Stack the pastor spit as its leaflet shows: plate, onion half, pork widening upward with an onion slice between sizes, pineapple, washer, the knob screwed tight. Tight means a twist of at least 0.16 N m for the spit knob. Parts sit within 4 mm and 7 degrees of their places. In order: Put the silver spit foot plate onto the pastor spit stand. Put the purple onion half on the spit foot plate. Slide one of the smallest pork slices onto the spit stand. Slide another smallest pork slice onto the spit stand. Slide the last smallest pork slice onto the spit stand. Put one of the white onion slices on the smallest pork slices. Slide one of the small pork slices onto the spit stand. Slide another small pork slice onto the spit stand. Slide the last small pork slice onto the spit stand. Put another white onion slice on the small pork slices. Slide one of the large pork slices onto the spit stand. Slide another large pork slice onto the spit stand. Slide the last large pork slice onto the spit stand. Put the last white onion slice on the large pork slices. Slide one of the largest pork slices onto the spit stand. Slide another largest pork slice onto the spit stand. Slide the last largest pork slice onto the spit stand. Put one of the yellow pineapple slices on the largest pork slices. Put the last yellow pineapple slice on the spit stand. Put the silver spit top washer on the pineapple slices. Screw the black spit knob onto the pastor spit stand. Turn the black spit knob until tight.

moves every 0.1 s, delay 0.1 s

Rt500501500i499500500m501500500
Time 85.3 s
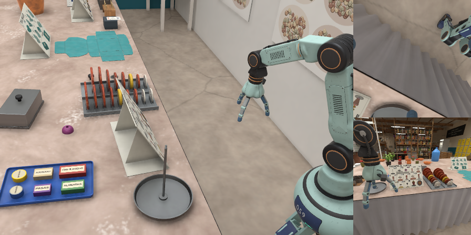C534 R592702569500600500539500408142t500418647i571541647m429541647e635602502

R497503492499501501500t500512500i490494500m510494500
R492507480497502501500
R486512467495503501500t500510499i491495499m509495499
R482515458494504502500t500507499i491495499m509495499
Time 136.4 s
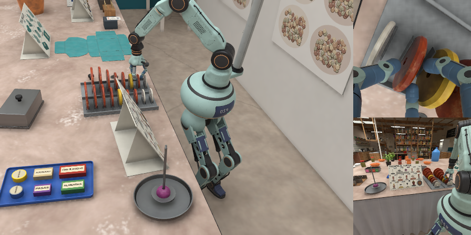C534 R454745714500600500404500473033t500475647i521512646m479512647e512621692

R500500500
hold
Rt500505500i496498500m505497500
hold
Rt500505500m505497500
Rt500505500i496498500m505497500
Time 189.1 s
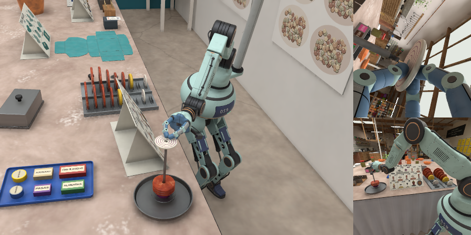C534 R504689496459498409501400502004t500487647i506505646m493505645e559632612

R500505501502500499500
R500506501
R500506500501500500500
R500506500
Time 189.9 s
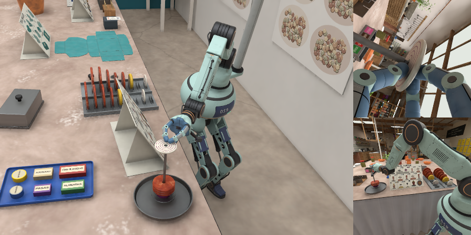C534 R504694496459501409500400499004t500487647i506505646m493505645e558634610

R500505500
R500504500
hold
R500501500
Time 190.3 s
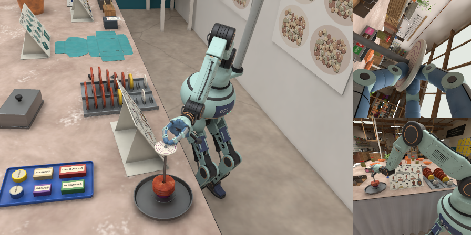C534 R504695496459500409500400499004t500487647i506505646m493505645e558635610

hold
hold
R500510500501500499500
R500521500502500499500
R500531500503500499500
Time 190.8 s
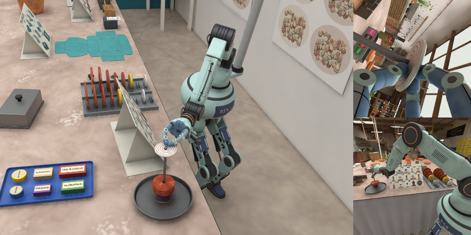C534 R504699496459502409499400498004t500487647i506505646m493505645e558636609

R500536500503500499500
R500541500504500498500
R501542500504500498500
R501539501504500498500
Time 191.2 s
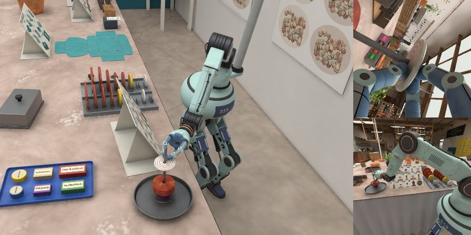C534 R504715496459508409497400493004t500487647i506505646m493505645e556644604

R500535501504500498500
R500525500
R500517500502500500500
R500509500
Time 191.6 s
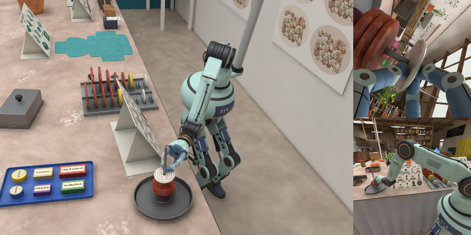C534 R505729496459512410495401489004t500487647i506505646m493505645e555652600

hold
hold
hold
hold
R500500499507500497500t500507497i493495495m506495496
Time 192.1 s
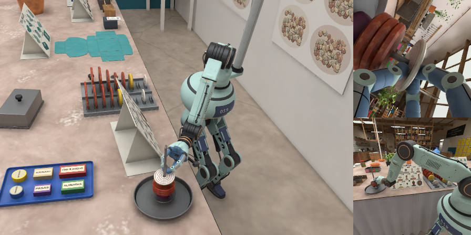C534 R505731496459513410495401488004t500487647i506505646m493505645e555653600

R500501499514500494500t500502499i498498499m502498499
R501499501516500492500t500499500i501501500m499501500
R501499503516500493500t500497500i503502500m497502500
R502498505512500495500t500496500i504502500m496502500
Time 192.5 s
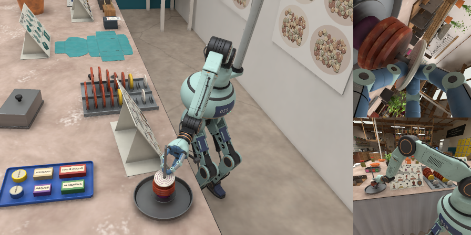C534 R505731497462536415485407467008t500484647i507506646m492506646e556645603

R504498508506500497500t500488499i515508499m488506500
R505500510503500499500i513506500m489506501
R505501511t500494500m491504501
R505502513
